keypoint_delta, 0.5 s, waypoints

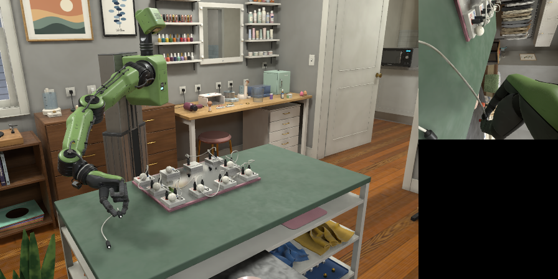R -272 476 862, 35 60 -72, 92 -9 38, 1, tips 14 35 123, 16 58 125, 6 44 66, -10 42 58. Base. Camera 1415, -1 29 96, 100 2 0

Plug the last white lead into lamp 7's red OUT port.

R500481501503500502495501498t500503499i501497499m500500500r500500500 B500500500
